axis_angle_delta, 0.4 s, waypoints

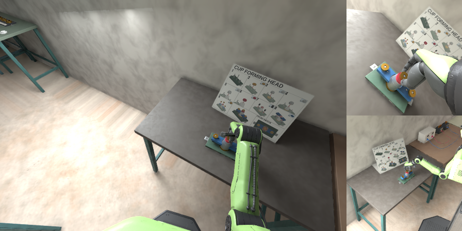R 563 -161 109, 0 2 -100, 100 -4 0, 10, tips 9 29 123, 17 63 125, 6 45 63, -11 43 56. Base. Camera 123 18 767, 60 15 -78, 25 -97 0

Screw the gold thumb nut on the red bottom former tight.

position: 0.0 -0.2 0.1; rotation: 0.55 -0.06 -0.83 12.5; gripper: 0.0; thumb: 2.0 4.2 -2.2; index: 0.6 -3.8 -2.1; middle: 0.0 -0.1 0.1; ring: 0.0 0.0 0.0
base: 0.0 0.0 0.0
